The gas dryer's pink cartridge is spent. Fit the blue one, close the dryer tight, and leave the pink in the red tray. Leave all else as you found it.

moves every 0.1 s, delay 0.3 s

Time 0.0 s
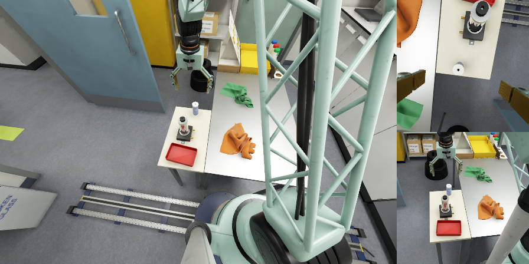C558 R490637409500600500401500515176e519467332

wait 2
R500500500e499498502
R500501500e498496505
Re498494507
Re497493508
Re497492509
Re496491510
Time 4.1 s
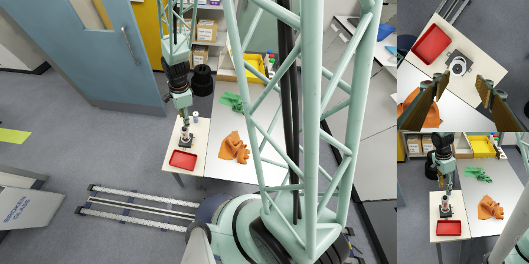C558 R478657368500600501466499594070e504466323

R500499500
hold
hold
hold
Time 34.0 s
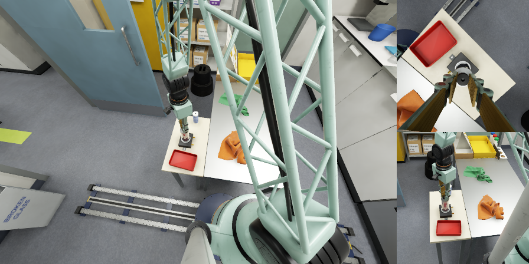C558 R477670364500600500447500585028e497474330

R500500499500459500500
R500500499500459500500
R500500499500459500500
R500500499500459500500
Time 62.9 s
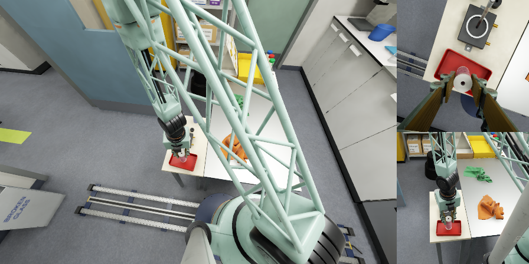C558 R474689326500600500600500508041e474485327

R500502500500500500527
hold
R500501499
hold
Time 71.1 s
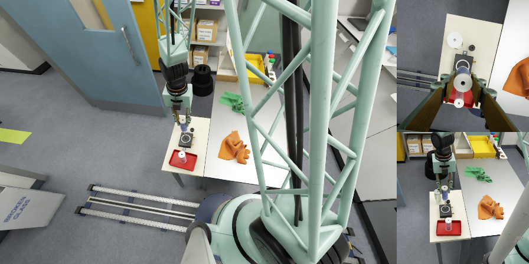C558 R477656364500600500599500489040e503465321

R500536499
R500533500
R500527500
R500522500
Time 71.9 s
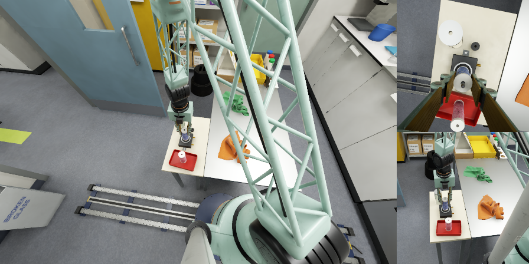C558 R477684364500600500599500489040e492484339

hold
hold
R500501500500500500528
hold
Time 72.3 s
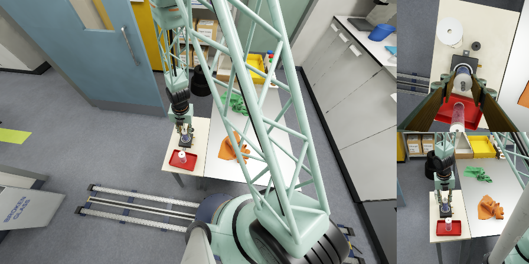C558 R477686364500600500599500489040e491487341

hold
hold
hold
hold
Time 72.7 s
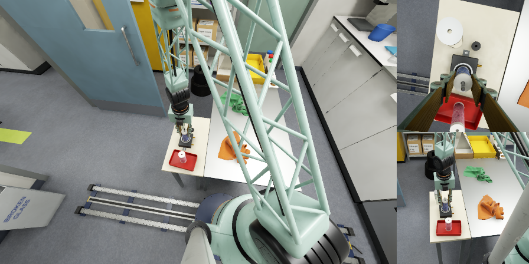C558 R477686364500600500599500489045e491487341

R500494501
R500483501
R498473507500500500512
R495467517
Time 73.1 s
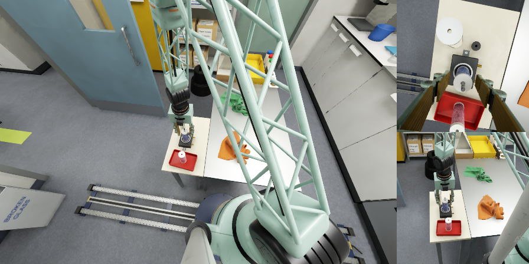C558 R477687364500600500599500489068e491487341

R492469529499501500500
R489474539500502500500
R488481542500502500500
R488485540500502500500
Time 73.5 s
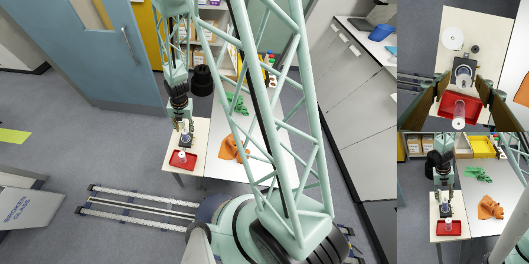C558 R476676367500600500599500489072e495479335

R491494533
R493508525501501500500
R495519516
R497522507
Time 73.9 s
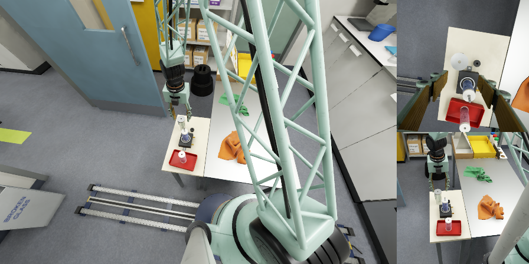C558 R471667384500600499599500486080e499478336

R500516501
hold
R500501499
hold
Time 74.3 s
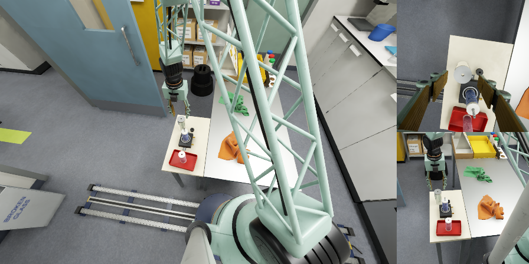C558 R469672391501600499599499486080e496485342

hold
hold
R500507501
R500515501
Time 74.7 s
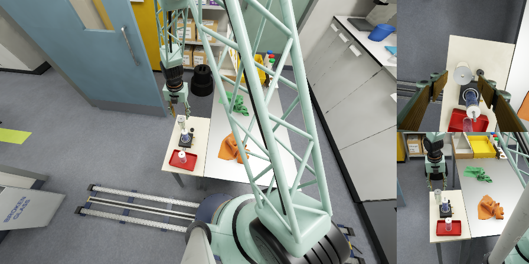C558 R469674391500600500599500486080e496485343

R499522500
R500524499
R500522500
R500519500
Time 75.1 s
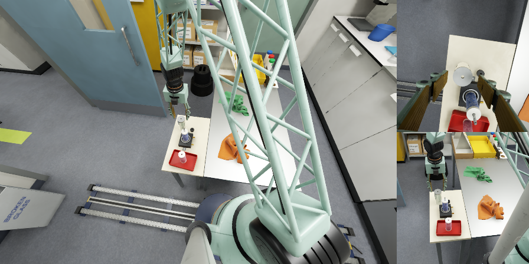C558 R469677391500600500599500486080e495488344

R500512500
R500507500
hold
hold
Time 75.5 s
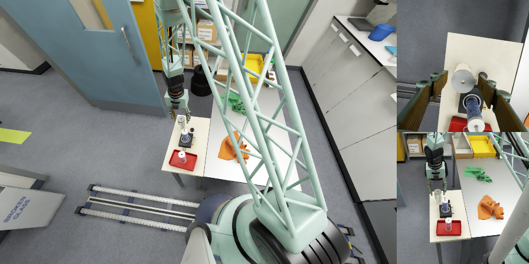C558 R469687391500600500599500486080e492494349

R500500500
R500500500500500500460
R500500500500500500460
R500500500500500500460
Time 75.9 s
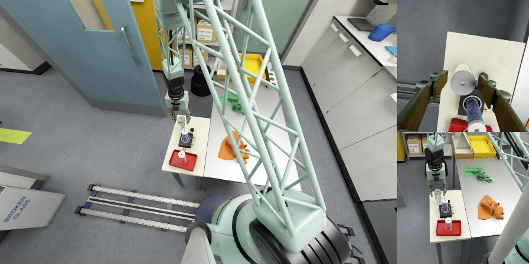C558 R469689391500600500599500486080e492496350

R500500500500500500460
R500500500500500500460
R500500500500500500490
R500500500500500500490
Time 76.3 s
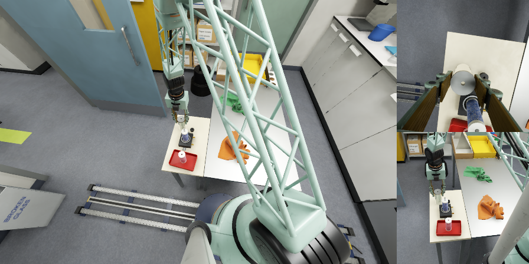C558 R469689391500600500599500486055e492496350

R500500500500500500490
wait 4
R500490499
R500477499
R501464497
R502457495
R503452489
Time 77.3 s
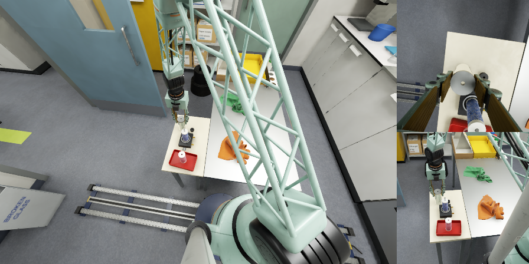C558 R469687391500600500599500486055e492495349

R504451485
R506454480499499499500
R507455476498498499500
R508457473
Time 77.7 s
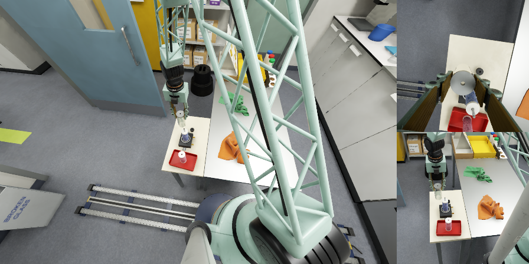C558 R470670389500600501599501486055e497481339

R509458471498498500500
R508462472
R508469473498499499500
R507489476
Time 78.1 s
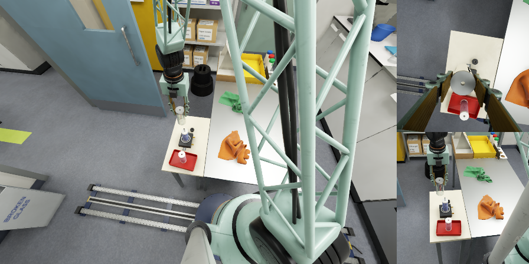C558 R473650379500600501599501487055e505466323

R506509479498499499500
R503519488
R501518496
R501511500
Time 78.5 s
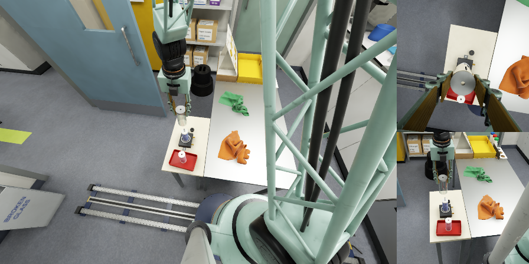C558 R476638367500600501599501489055e511456309

hold
hold
hold
R500505500
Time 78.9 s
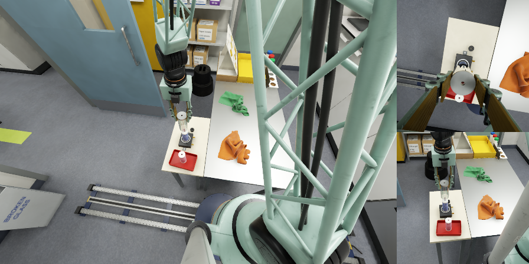C558 R477645364500600500599500490055e508458313

R500512500
R499521500
R500527500
R500533500
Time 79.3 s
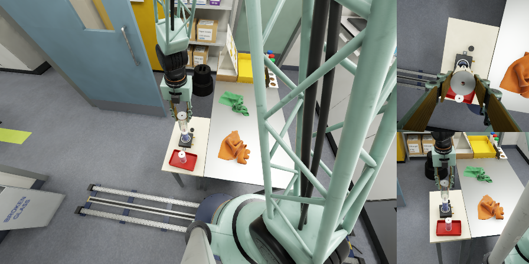C558 R477645364500600500599500490055e508459314

R500536500
R500537500
R500534500
R500528500
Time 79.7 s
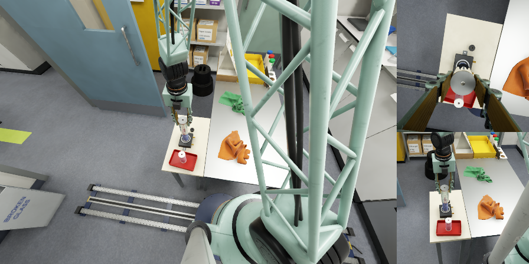C558 R477657364500600499599500490055e503466322

R500521500
R500515500
R500512500
R500511499
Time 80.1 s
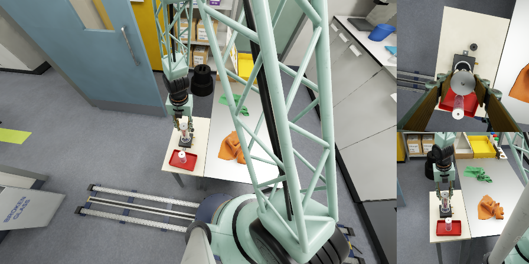C558 R477672364500600499599500490055e497476332

R500511500
R500509500
R500506500
R500503500
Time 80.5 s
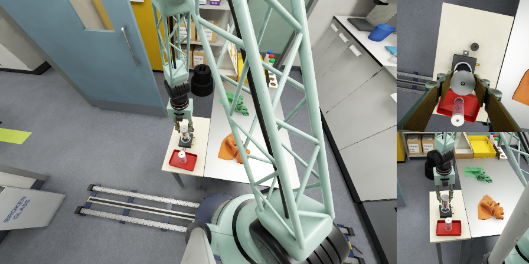C558 R477678364500600500599500490055e494480336

hold
hold
hold
R500501500500500500525
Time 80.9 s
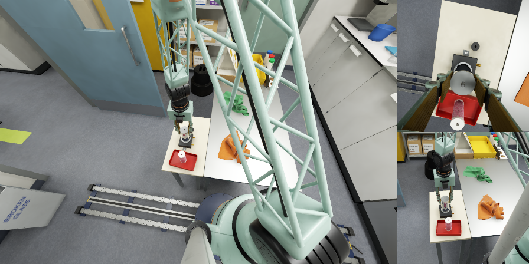C558 R477681364500600500599500490055e493483338

hold
hold
hold
hold
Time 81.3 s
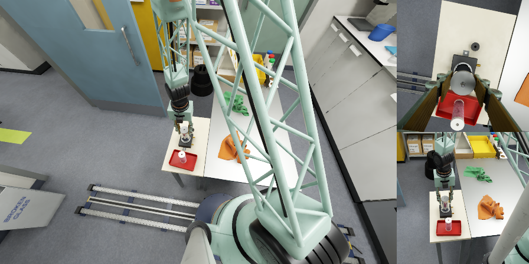C558 R477681364500600500599500490056e493483338

hold
R500494500
R500483500
R502472502
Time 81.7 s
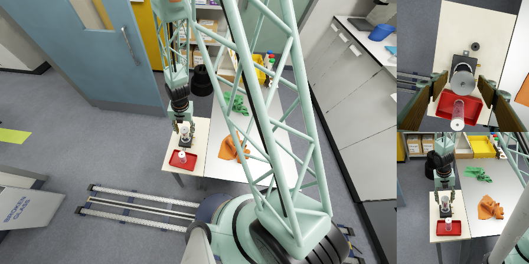C558 R477681364500600500599500490080e493483338

R504464506
R508471516500502500472
R513489528500504500500
R516511536499506500500
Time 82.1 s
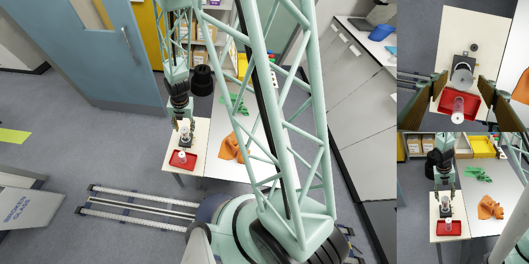C558 R478673365500600500599500490080e496478334

R517527537499508499500
R514537532500507499500
R511545525501505500500
R508548517
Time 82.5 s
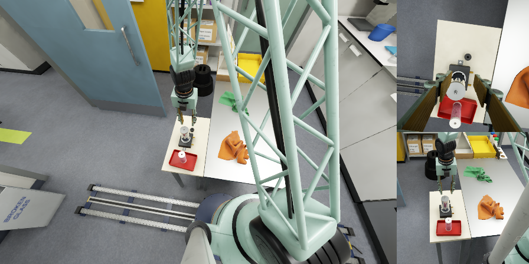C558 R483671376499600499599500483053e503475335

R505547508
R501540503
R500529500
R500517499
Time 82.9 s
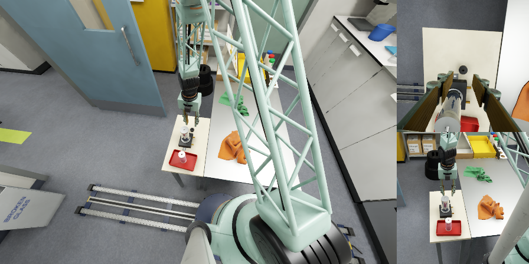C558 R488690386500600498597500477052e503491352

R500507500502500500500
hold
hold
hold
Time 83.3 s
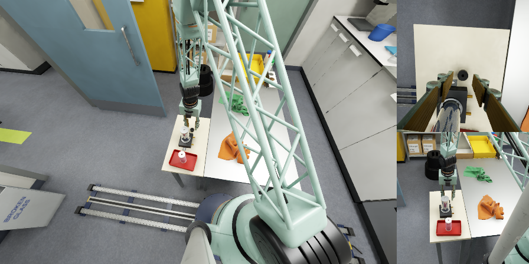C558 R488701386500600499597500477052e500502359

R500506500
R500512499
R500517500
R500516500
